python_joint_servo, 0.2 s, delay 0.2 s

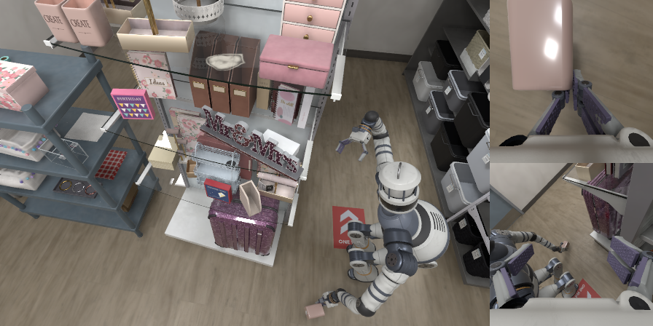R joints 170 91 108 116 142 86 14, 329 -250 872, 37 74 -56, 67 -63 -40, 120. L joints 61 38 78 63 -9 33 129, 285 321 63, 32 13 -94, 37 -93 0, 4. Torso joints 144. Camera 712 656 1972, 10 -57 -81, -98 -17 0
right.servo_j([2.964, 1.586, 1.888, 2.032, 2.483, 1.493, 0.244])
right.gripper.move(0.120)
left.servo_j([1.066, 0.661, 1.355, 1.104, -0.161, 0.584, 2.247])
left.gripper.move(0.004)
torso.move(0.144)

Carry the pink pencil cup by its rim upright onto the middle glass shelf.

left.servo_j([1.106, 0.765, 1.340, 1.309, -0.128, 0.678, 2.205])
left.gripper.move(0.000)
